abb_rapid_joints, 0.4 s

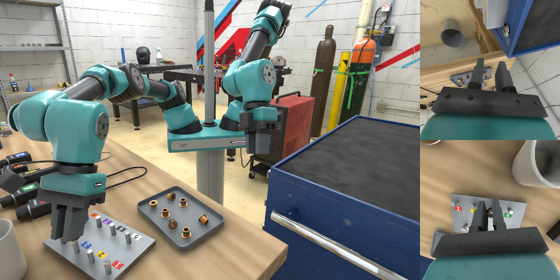R joints 13 64 29 154 -59 15, 893 -409 948, 38 -17 -91, -40 -91 0, 13. L joints -25 45 94 -45 34 -10, 721 -1 997, 39 -6 -92, 86 38 34, 25. Camera 1264 -222 1250, -92 16 -37, 17 99 0
T_ROB_R: MoveAbsJ [13.0,63.8,29.2,154.1,-59.0,14.6], vmax, fine, tool0;
T_ROB_R: g_MoveTo 12.7;
T_ROB_L: MoveAbsJ [-25.4,44.8,94.3,-45.5,34.0,-10.0], vmax, fine, tool0;
T_ROB_L: g_MoveTo 25.3;

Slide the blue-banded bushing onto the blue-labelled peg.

T_ROB_R: MoveAbsJ [13.1,64.4,28.8,154.1,-58.7,14.6], vmax, fine, tool0;
T_ROB_R: g_MoveTo 0.3;
T_ROB_L: MoveAbsJ [-25.4,44.8,94.3,-45.5,34.1,-9.9], vmax, fine, tool0;
